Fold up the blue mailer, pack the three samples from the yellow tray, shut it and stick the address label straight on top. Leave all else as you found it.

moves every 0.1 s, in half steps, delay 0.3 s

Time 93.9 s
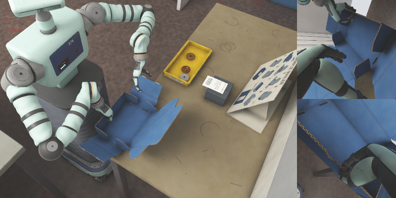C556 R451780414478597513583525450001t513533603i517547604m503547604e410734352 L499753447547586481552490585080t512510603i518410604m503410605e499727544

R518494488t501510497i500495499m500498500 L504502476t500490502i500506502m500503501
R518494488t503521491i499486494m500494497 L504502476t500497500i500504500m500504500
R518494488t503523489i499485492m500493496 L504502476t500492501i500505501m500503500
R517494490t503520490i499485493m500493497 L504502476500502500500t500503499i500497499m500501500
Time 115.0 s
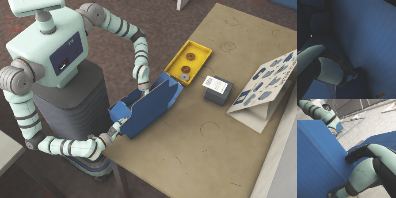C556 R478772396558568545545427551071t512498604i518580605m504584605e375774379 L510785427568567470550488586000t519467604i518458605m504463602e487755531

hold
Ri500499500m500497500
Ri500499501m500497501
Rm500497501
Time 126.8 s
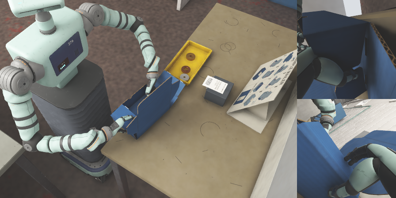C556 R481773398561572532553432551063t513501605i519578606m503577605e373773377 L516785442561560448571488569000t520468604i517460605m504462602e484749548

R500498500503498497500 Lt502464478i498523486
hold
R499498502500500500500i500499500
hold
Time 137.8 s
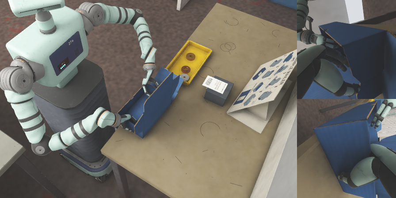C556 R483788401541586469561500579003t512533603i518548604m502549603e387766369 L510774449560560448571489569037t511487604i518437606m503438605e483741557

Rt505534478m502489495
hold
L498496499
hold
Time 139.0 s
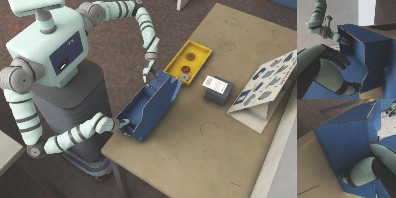C556 R482788394542586470559500581003t512533603i518548604m505549604e384763364 L511764455548572450568505573043t513489605i518433606m503432605e486731561

R489500449499496498500 L527470507497490536500t500505500i500496500m500496500
R489500449499496498500 L527472507497490536500t500505500i500496500m500496500
R490504460499496498500 L521478506499494527500
R493508480 L508488502501498513500
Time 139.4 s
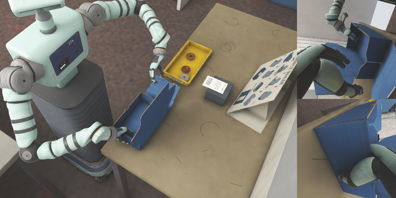C556 R479788383543586471557500582003t512533603i518548604m505549604e380759358 L517758457531582452558524578052t512493605i518428606m503428605e489727560

R496508493
R497508497
L498498499
hold
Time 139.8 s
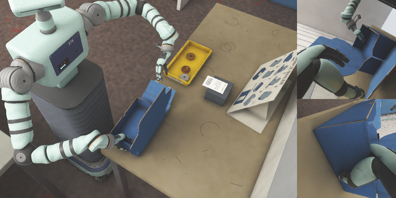C556 R478788376543586472555499584003t511533603i518548604m505549604e377755354 L521754458516586452548535580061t512498605i518424606m503424605e490726558

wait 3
L497498495
Rt507534479i498478488
hold
hold
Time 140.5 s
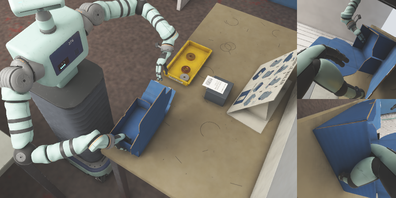C556 R478788376543586472555500584003t511533603i518548604m505549604e377755354 L521754458516586452548535580061t512498605i518424606m503424605e490726558

L509518515494504513500t500502500i500497500m500497500
L521540530487508526500t500504500i500496500m500495500
L528546536484510531500i500496500
L528550534484510531500t500503500i500497500m500497500e492562469
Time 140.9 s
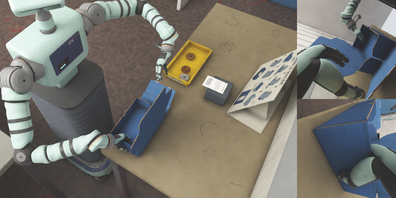C556 R478788376543586472555500584003t511533603i518548604m505549604e377755354 L521754458516586452548535580061t512498605i518424606m503424605e490726558

L525558531486510527500e491570454
Re495512511 L520568526491510525500t500499500i500502500m500502500e494564447
L511574513t501492501i500505501m501504500e493556448
L499574498503502503500t500499500i500500499m500501500e487552457
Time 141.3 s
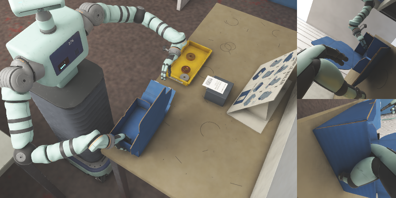C556 R478788376543586472555500584003t511533603i518548604m505549604e377755354 L527766466491580441543556571070t512502605i518419606m503419605e488737554

L487542480t500497500i500501500m500501500e484542467
L479506463499500502500t500495500i500503500m500501500e482534475
L475484460492500506500t500497500i500502500m500501500e487524480
L477476463485500509500t500502500i500499500m500499500
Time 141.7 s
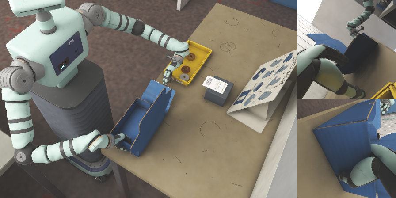C556 R478788376543586472555500584003t511533603i518548604m505549604e377756355 L528781468482578440540562567065t513499605i518422606m503421605e486750544

L478470465483500508500t500506499i500496499m500497500
Rm499488493 L478468465486500507500
L478468465490500506500
L477470463493500504500
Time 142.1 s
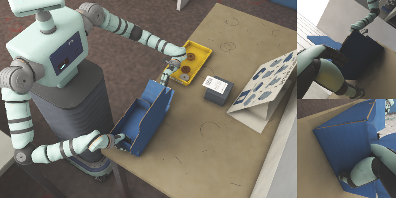C556 R478788376543586472555500584003t511533603i518548604m505549604e377756355 L523778460478572434538569562062t513497605i518422606m503422605e483756539

L473472455495500503500
L470476449498500501500
L467480446
L465484443m500501500
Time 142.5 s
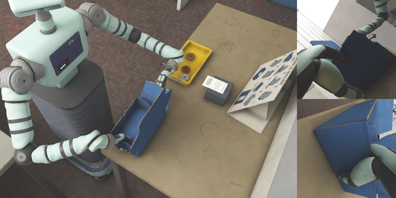C556 R478788376543586472555499584003t511533603i518548604m502549603e377756355 L519772452476566429535574558069t513501604i518420605m503420605e481759537

L465492443m500501500
L465498443502500499500t500498500i500502500
L465506443510500494500m500501500
L467512446517498490500t500496500i500504500m500503500
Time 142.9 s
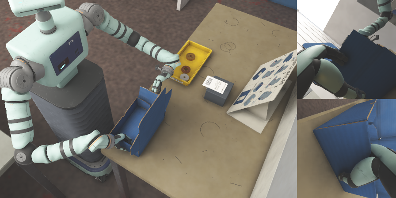C556 R478788376543586472555500584003t511533603i518548604m502549603e377756355 L512768440475566429534575557069t513502604i518420605m503420605e480761532

L473514455524498486500t500495501i500504501m500502500
L480514468527500482500t500488501i500508501m500505500
L488508482518500488500t500499500i500500501m500502500
Li500498500m500501500
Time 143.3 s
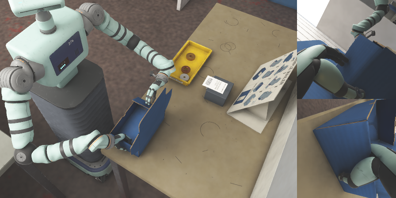C556 R478788376543586472555500584003t511533603i518548604m502549603e377756355 L505771429479573435538567564063t513499604i517424605m503422605e480763527

R499508498 Lt500503499i501496499
Li501497499
Lt500501500
hold
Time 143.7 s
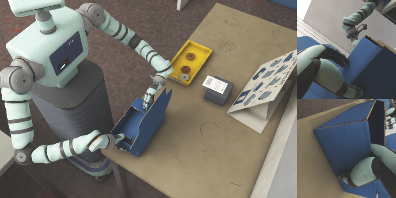C556 R478788376543586472555500584003t511533603i518548604m502549603e377756355 L503772426484581443542557570059t513496605i517425606m503425605e484760525

L498500499502500499500t500497500i500502500m500502500
L499506496510500494500t500493500i500505500
L500512494516498488500t501484500i500511501m500505500
L502514494517498482500t501479498i499515500m500508499
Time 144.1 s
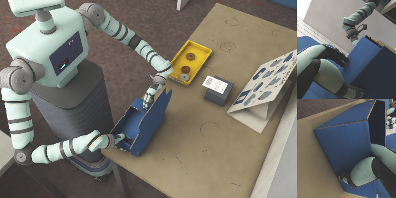C556 R478788376543586472555500584003t511533603i518548604m502549603e377756355 L503772426484581443542557570061t512498604i518423605m503424605e483760525

L502518494516496479500t500487499i499510500m500504499
L500520494514494477500t500494500i500504500m500501500
L498520493512492472500t500499500i501500500
L498516493510494472500
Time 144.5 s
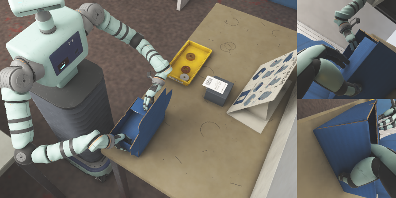C556 R478788376543586472555500584003t511532603i518548604m502549603e377756355 L504775426494588452546545577044t513488604i517431605m503430605e486758525

L499514496509494473500t501495499i500504499m500504500
L498514499509494475500t501494500
L499514502510496478500i500505500m500504500
L502514501510498478500t501495500i500505500m500503500
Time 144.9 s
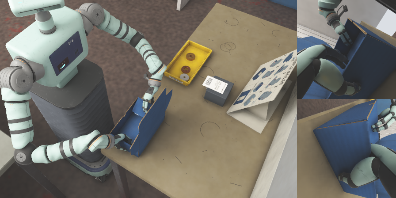C556 R478788376543586472555500583003t511532603i518548604m502549603e377756355 L505779425514591460549528582043t513487604i518431605m503430605e486758526

L502516501509498475500i500505500m500503500
L501520502510496472500t500496499i500505500
L501520502510498470500t500496499i500506500m500502500
L503512503505498481500t500494499i500506500m500503500
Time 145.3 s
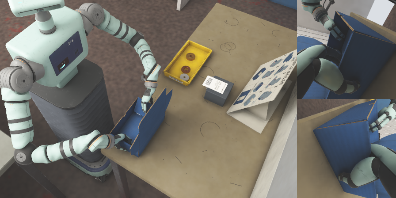C556 R478788376543586472555500583003t511532603i518548604m502549603e377756355 L506782426531589467551514585035t513483604i518435605m503435605e486758527

L505502505t500494499i500506499
L504500507501500498500t500494499i500506499m500504499
L504500509t500493499i500507499m500504500
Lt500494499i500509499
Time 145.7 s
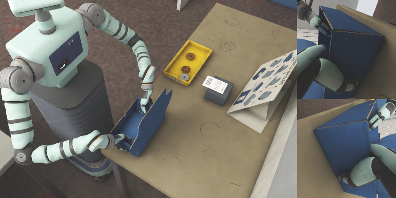C556 R478788376543586472555500583003t511532603i518548604m502549603e377756355 L507785426546584471551502586028t513479603i518439605m503438605e484760527

Lt500494499i499511498m500504499
Lt501494499i499512498m500505499
Lt501493498m500505498
Rt506534479 Lt501492497i500513497
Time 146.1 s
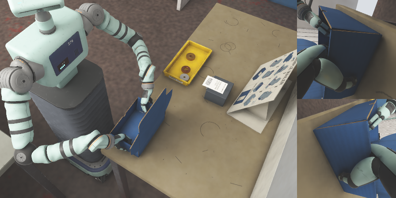C556 R478788376543586472555500583003t511533603i518548604m502549603e377756355 L507785427546584471551501586021t513473603i518438605m503440605e483760528

Lt501491497
Lt501490497i500514497m501505499
Lt501490496i500514496
Lt501489496i500515496m500506498
Lt501488496i499516496
Lt501487495m500507498
Lt501486495i499517496
Lt502485494i500517495
Lt502484494i500518495
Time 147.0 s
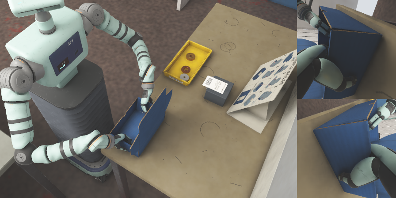C556 R478788376543586472555500583003t511533603i518548604m502549603e377756355 L507785427546584471551502586020t513472603i517439605m503441605e483760528

Lt502483493i500519494m500508497
Lt502482493
hold
Lt502480492i499520494
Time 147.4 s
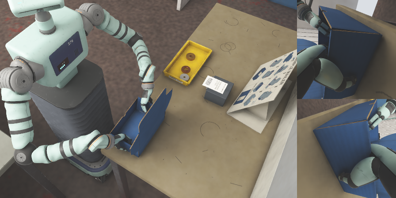C556 R478788376543586472555500583003t511533603i518548604m502549603e377756355 L507785427546584471551502586019t513472603i518439605m503441605e483760528

hold
Lt502479490i499521493m501509497
hold
Lt503475488i500524492m501512497
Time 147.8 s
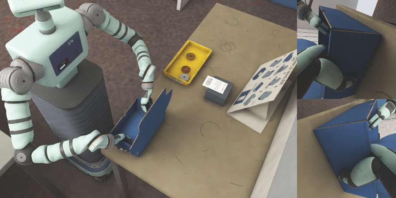C556 R478788376543586472555500583003t511533603i518548604m502549603e377756355 L507785427546584471551502586018t513472603i517440605m503441604e483760528

Lt503475488i500523492m500511497
L500498500t503474487i500522492m500510497
Lt504473486i499517493m500509497
Lt504473485i498517492
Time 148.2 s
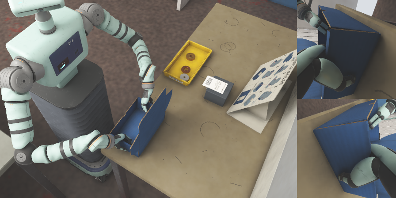C556 R478788376542586472555500583003t511532603i518548604m502549603e377756355 L508786428546584471551501586010t513469602i518446604m504446604e483760528

Lt504471483i496518492m500509497
Lt504469482i498520491m501510496
Lt505469481i499521490m501511495
hold
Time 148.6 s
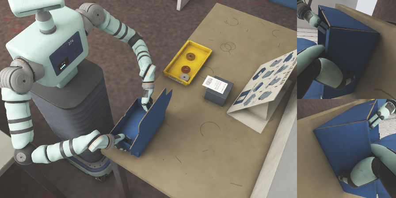C556 R478788376543586472555500583003t511532603i518548604m502549603e377756355 L508786428546584472551501586003t514467602i518451603m503450603e484760528

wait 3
L499506498t504471483i498519490m500510495
L499512498t503477489i498515494m500508497
L497518497t502484493i499510496m500505498
L499524498t503490496i500506498m500503499
Lt503492497m500502499
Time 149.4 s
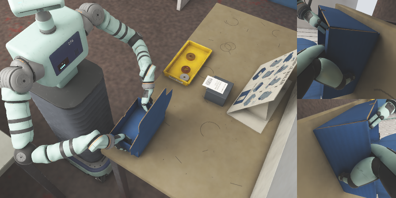C556 R478788376543586472555500583003t511532603i518548604m502549603e377756355 L508786428546584471551501586003t513467602i518451604m504450604e483760528

Lt503494498i500504499m500501500
Lt503495499i500503499
Lt503496500i500502500m500500501
Li500501500
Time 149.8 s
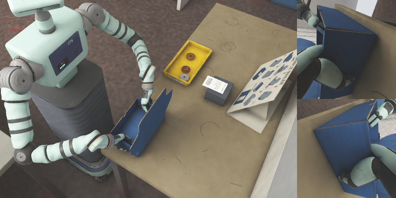C556 R478788376542586472555500583003t511532603i518548604m502549603e378756355 L507787428546584472551501586005t511468602i518451604m504450604e483760528

Lt502496499m500499500
Rt505531482i499480489m502489495 Lt502493498i499503499m500501500
R499506498497498495500t504527486i499483491m502491496 Lt503483493i499509496m500504498
R498506499t503520491i499488494m501493497 L502510499t505474488i499515493m500508497
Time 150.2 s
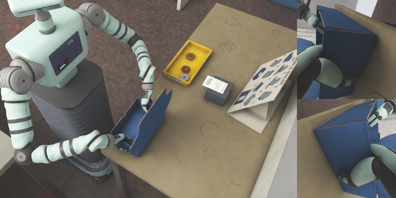C556 R478788376542586472555500583003t511532603i518548604m502549603e378756355 L507787428545585472551501586007t511470604i518451605m503450604e483760528

R498504499497496495500t501507498i500496499m500498499 L502508499t504480491i500511495m500505497
Rt500500499i501500500m499500500 L503506497t503487495i500508497m500503499
R496502499t500499500i501501500m499501500 L503504497t501496498i500503499m500501499
R496500501t500501500i501500500 L503504497499502498500t499500500i499500500m501500500
R496500501499496498500t500501500i500500499 L502502499t499501500i499499500m500499500
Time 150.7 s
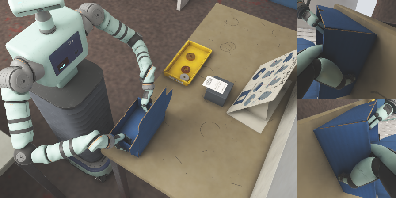C556 R478788376543586472554500584005t511531604i517548604m503549604e377756355 L507787428545585472551501586004t512468603i518452604m503451604e483760528

Rt500499499i500503500m500503500 L502500499i499500500
R498498501t501491499i500509500m500508500 L502498499i500500499
R495492503499496498500t501494500i500506501m501505501 L500492500500500500500t500502500i500498500m500498500
R493466502507496506500t502490501i500509501m501509501 L498470501504502507500t500510500i500491500m500492500
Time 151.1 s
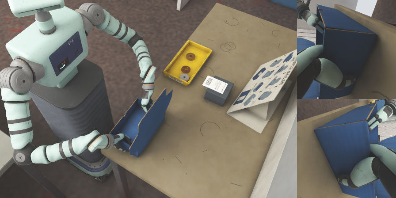C556 R477788376543586473553500585008t511529604i518550604m502550604e377756354 L508787427545585472551501586008t512470604i517450604m503450604e484760528

R495436503514498516500t501495501i500505501m501505501 L497444503508502517500t501505501i500494501m500496501
R496428501517500521500t501493501i500507501m501507501 L497436505509500521500t501508501i500491501m500493501
R496430501519500524500t500498500i500502500m501502500 L495438505510500523500t501504501i501497501m500497501
R494436498520504524500t500495500i500504500m501505500 L495442503510500523500t501509500i501493500m500492500
